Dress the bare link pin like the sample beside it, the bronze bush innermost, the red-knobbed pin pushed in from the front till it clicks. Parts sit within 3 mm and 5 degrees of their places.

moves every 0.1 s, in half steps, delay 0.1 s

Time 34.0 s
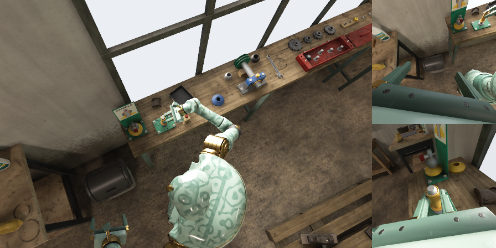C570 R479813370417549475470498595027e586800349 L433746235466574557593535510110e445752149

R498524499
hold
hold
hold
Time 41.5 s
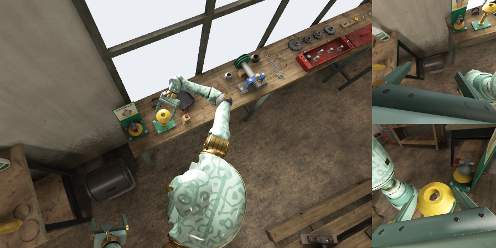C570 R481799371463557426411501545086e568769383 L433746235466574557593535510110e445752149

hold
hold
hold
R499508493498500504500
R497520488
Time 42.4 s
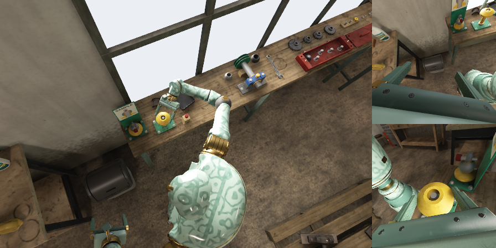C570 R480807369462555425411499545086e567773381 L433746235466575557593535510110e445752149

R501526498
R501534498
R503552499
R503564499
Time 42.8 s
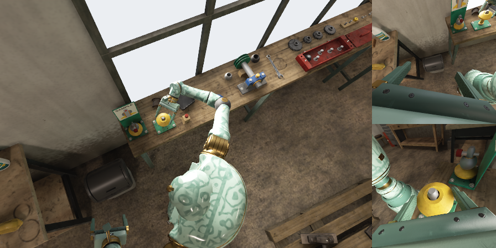C570 R480811369461554425411499545086e567775381 L433746235466574557593535510110e445752149

R501568498
R501562498
R501552498
R501544498
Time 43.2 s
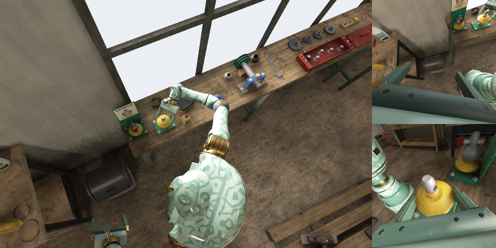C570 R480820369461553425411499545085e565779379 L433746235466574557593535510110e445752149

R501538498
R501536498
R501530498
hold
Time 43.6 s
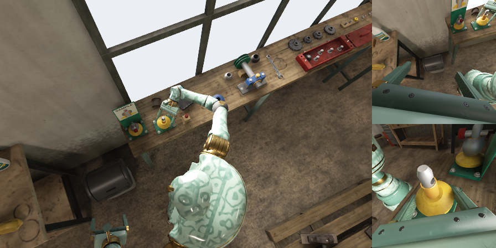C570 R480825369461553425411499545085e564781378 L433746235466574557593535510110e445752149

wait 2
R503508499
R504500500
R504498500504500497500
R503500499504500497514
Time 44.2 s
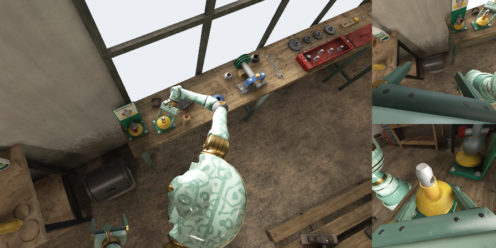C570 R480825369462554425411499545085e564781378 L433746235466574557593535510110e445752149

hold
hold
hold
R500498500
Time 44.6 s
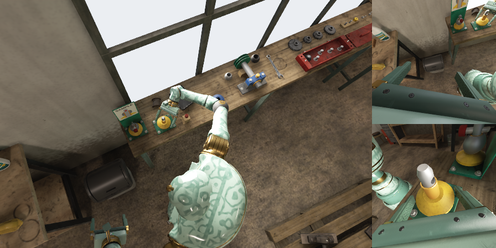C570 R481825369462555426411499545099e565781378 L433746235466574557593535510110e445752149

R503478499e504498500
R502458501
R500452500
R500458500
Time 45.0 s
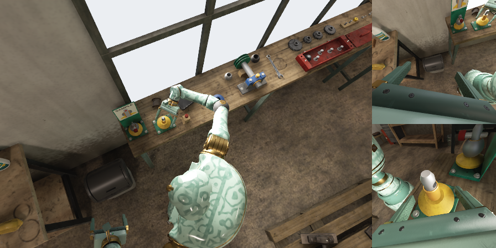C570 R481821369462555426411499545099e566780379 L433746235466574557593535510110e445752149

R500474500
hold
hold
R502500501500500500460
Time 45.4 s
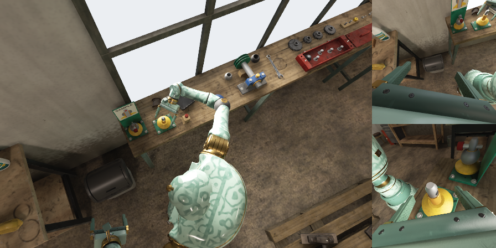C570 R480815369462556426411499545099e566777380 L433746235466574557593535510110e445752149

R500500500500500500460
R500498500500500500460
R500500500500500500474
hold
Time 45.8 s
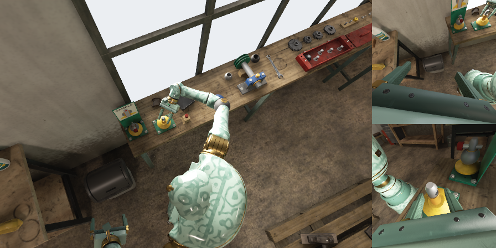C570 R480815369462555426411500545050e566777380 L433746235466574557593535510110e445752149

hold
hold
R501510498
R501520498
R500524500
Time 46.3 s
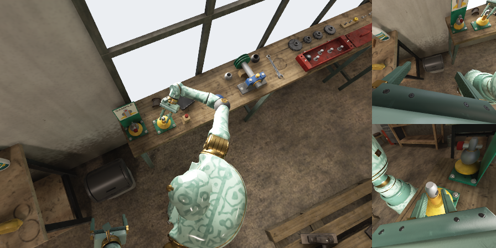C570 R480816369462556426411499545034e566777380 L433746235466574557593535510110e445752149

R500522500
R503520499
hold
hold
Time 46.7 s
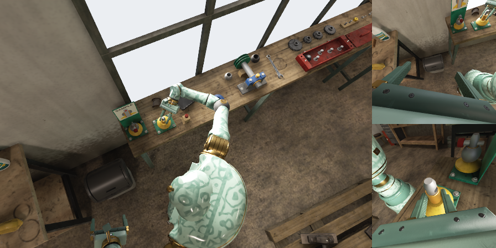C570 R481818369462554425411499545034e566779379 L433746234466574557593535510110e445752148

hold
R500524500
R500532500
R502530501
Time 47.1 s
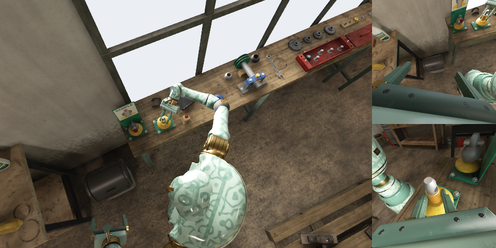C570 R480819369462554425411499545034e565779379 L433746234466574557593535510110e445752149

hold
hold
hold
R503506499504500495503
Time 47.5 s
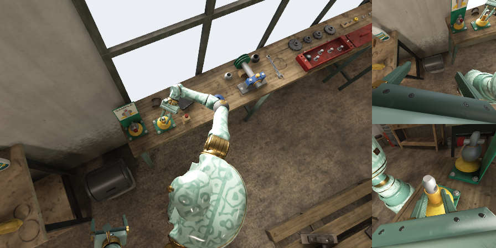C570 R480819369461553425411499545034e565779379 L433746234466574557593535510110e445752149

R505486503504502495526
R508462515504508497500
R513440528502516496500
R517432539499526493500e540464504
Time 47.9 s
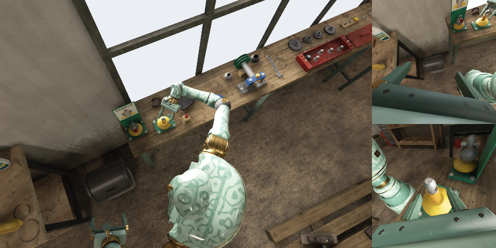C570 R482815371460555427413500549060e568777380 L433746235466574557593535510110e445752149

R519432549497534492500e546470497
R521434554497538492500e548478492
R524436553497538492500
R533450551498538490500
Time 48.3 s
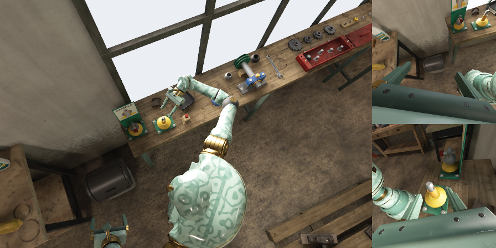C570 R486801381446557438427505568060e577770379 L433746235466574557593535510110e445752149

R544466552498540490503
R557484553498540490500
R568496552498538490500
R573502552498538490500
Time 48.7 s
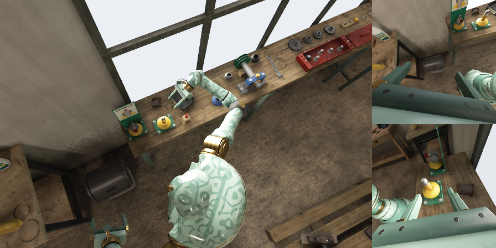C570 R495794392435560454450511586063e586772374 L433746235466574557593535510110e445752149

R573502552498538490503
R573504552499540488500
R573504552497540488500
R573504552497538488500
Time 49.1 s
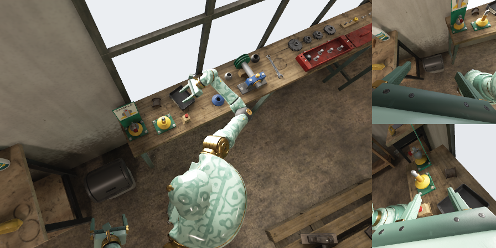C570 R511795403429565473477515596066e596775366 L433746235466574557593535510110e445752149

R575504553499538488503
R575504553499538488500
R575504551498540490500e522504473
R575504551498540490500e517504477
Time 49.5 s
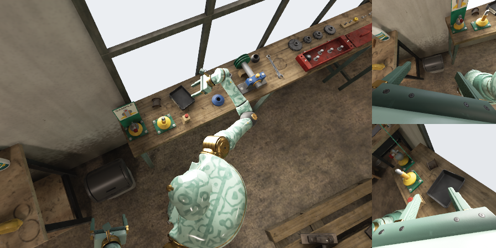C570 R526795414429570492505517598069e602774360 L433746235466574557593535510110e445752149

R577504552499538488503e516500481
R576504554499538488500
R577502552499538488500
R577502552499540488500
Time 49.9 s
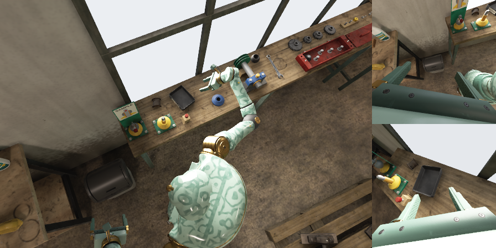C570 R542796425435575510534517593072e605774355 L433746235466574557593535510110e445752149

R577502552499540488504
R576504549499540488500
R576508549499538488500
R574518550499538488500
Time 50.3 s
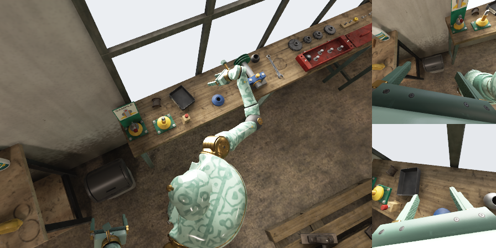C570 R558796435446580526560514579076e608772354 L433746235466574557593535510110e445752149

R570530549499538488500
R568540548499540488500
R564546548499540488500e488514507
R562550547499540488500
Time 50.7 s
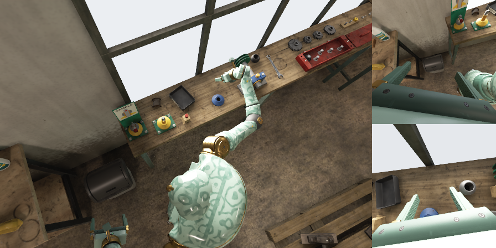C570 R573802445462584538580510559076e608771354 L433746235466574557593535510110e445752149

R565550546499538488500
R565548546499538488500
R562546542499538488500
R548538534500532491500
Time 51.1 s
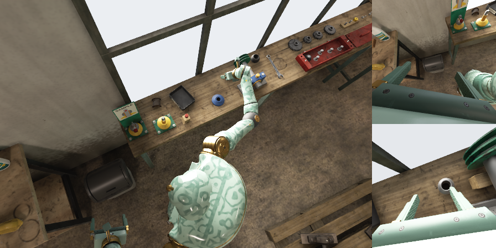C570 R587812455480587545594504535076e604773358 L433746235466574557593535510110e445752149

R535528525501522494500
R517514515500510496500
hold
R500500500
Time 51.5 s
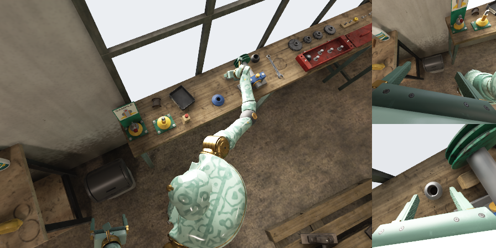C570 R593817459489588547598500522076e601773361 L433746235466574557593535510110e445752149

hold
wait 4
R498500499
hold
hold
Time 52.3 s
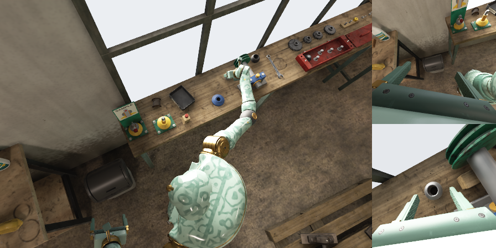C570 R593818459489588547598500522076e601773361 L433746235466574557593535510110e445752149

hold
R495516506502502501500
R491532514
R490544515
R493548514
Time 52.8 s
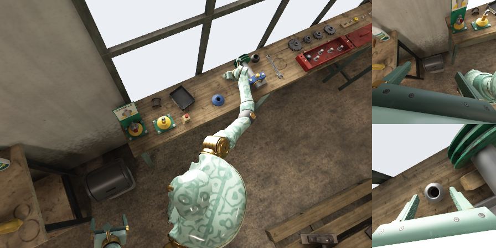C570 R592822461489587548598500521076e600775362 L433746235466574557593535510110e445752149

R498540510
R499528506
R500514504
hold
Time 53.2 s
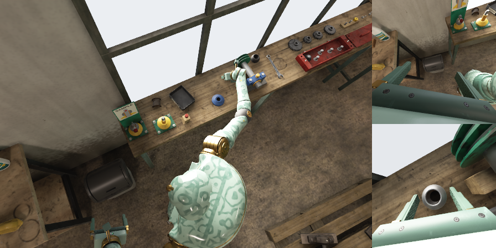C570 R591830463490587548598500521076e595777364 L433746235466574557593535510110e445752149

R500498500
R501498498500500500460
R501498498500500500460
R500500500500500500460
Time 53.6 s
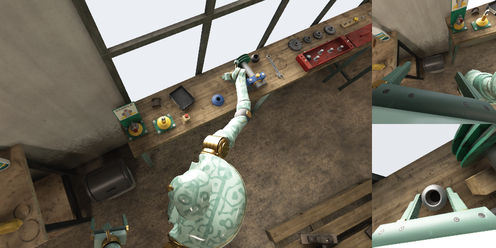C570 R591830463490587548598500521054e595777365 L433746235466574557593535510110e445752149

R500500500500500500490
R500500500500500500490
R500500500500500500490
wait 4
R494482495500498500500e505500494
R484462486500492500500e515498487
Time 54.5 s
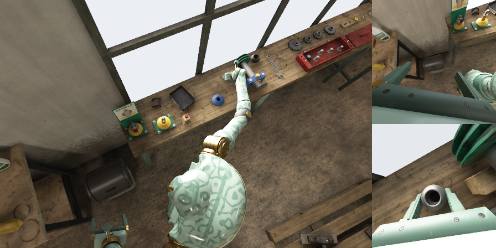C570 R591830463490587548598500521054e595777365 L433746235466574557593535510110e445752149

R465444470500484500500
R449434454500476500500
R435428445500470500500
R430428442500468500500
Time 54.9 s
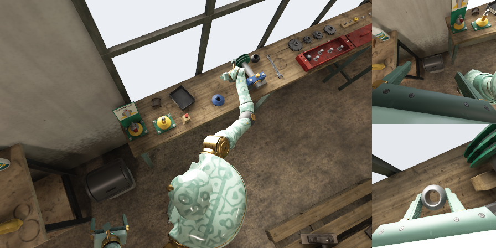C570 R583819456484587546594499533054e600776360 L433746235466574557593535510110e445752149

R428430442499468502500
R426432441499468502500
R423436437500466500500
R420442436500466500500
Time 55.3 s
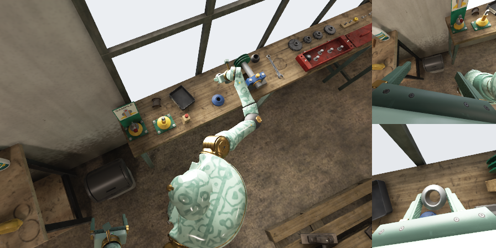C570 R568805444475588541584500554054e607772355 L433746235466575557593535510110e445752149

R417450432499466502500e507494494
R416456429501466503500
R414466429500466500500
R413474426500466500500
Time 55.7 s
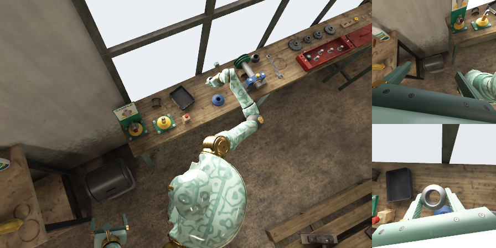C570 R551796431466587534569499572054e609770354 L433746235466575557593535510110e445752149

R412482425499466502500
R412490425499466502500
R412494425499466502500
R410494424500466500500
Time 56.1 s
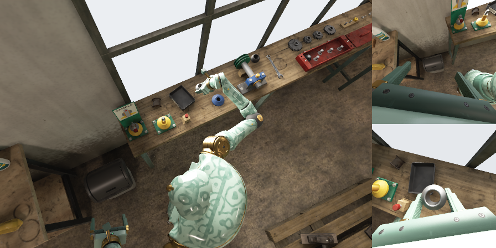C570 R533794416459588525551499586054e608769356 L433746235466574557593535510110e445752149

R411494422500468500500
R412494423499468502500
R412496423499468502500
R412496425499468502500
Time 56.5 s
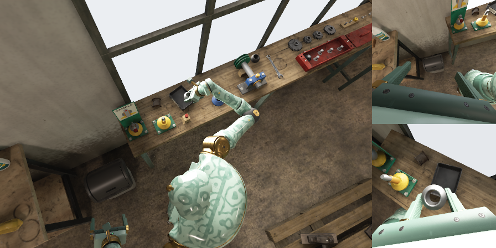C570 R515794400454588515530499595054e603768362 L433746235466574557593535510110e445752149

R412496423500468500500
R414494424500466500500
R414494424499466502500
R415494427501468503500
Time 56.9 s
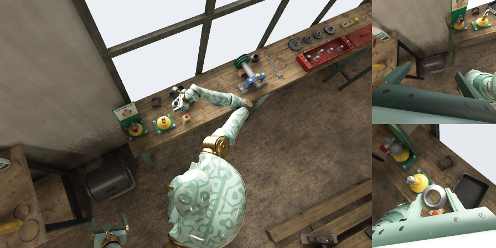C570 R497794385453588504507499600054e594763372 L433746235466574557593535510110e445752149

R421496429501470503500
R432498439499474502500
R455510459499482502500
R479520479
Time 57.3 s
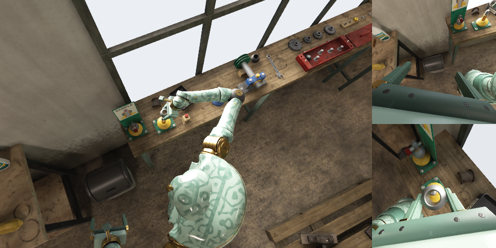C570 R481795372453588494488500599054e581753383 L433746235465574557593535510110e445752149

R494516493
hold
R500498500
hold
hold
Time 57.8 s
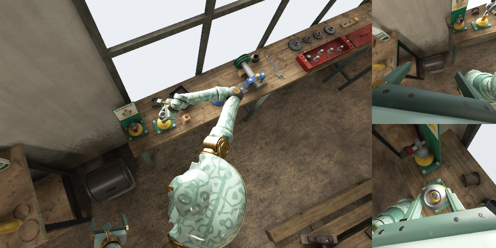C570 R479798370452588494486499599054e578750384 L433746235466574557593535510110e445752149

hold
R498510499
R496526498
R498536499
R500538500
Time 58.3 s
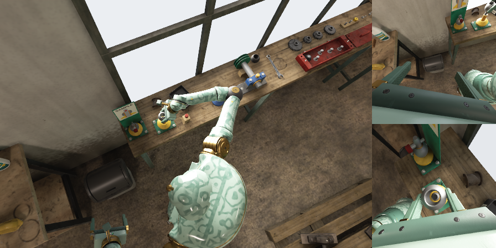C570 R479802370452588494486499599054e577750385 L433746235466574557593535510110e445752149

R503532499
R503524499
R501526498498500499500
R500534500
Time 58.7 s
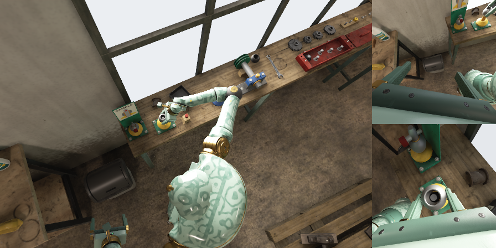C570 R479809370452588493486500599055e576749385 L433746235466574557593535510110e445752149

R500540500500500500500
R502538501
R502530501
R500520500
